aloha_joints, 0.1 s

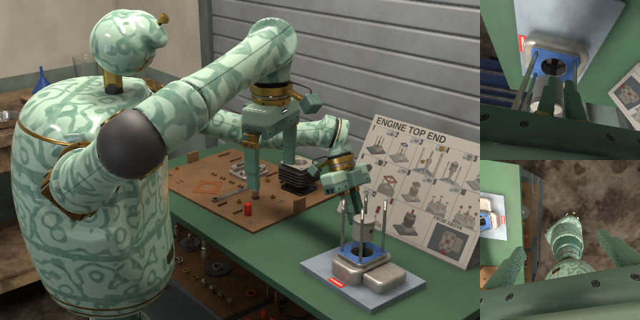R joints 140 47 -102 103 -103 130 -144, 400 -231 417, 0 0 -100, -44 -90 0, 110. L joints 66 32 -55 92 94 -98 -151, 572 132 140, 28 -32 -91, 75 66 0, 14. Torso joints 354. Base. Camera 470 -1203 833, -12 92 -38, 99 12 -3
[1.145, 0.560, -0.956, 1.601, 1.644, -1.712, -2.630, 0.12, 2.450, 0.821, -1.778, 1.806, -1.799, 2.271, -2.506, 1.00, 0.354, 0.000, 0.000, 0.000]

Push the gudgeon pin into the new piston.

[1.146, 0.569, -0.955, 1.612, 1.652, -1.716, -2.626, 0.12, 2.450, 0.821, -1.778, 1.805, -1.799, 2.271, -2.507, 1.00, 0.354, 0.000, 0.000, -0.001]
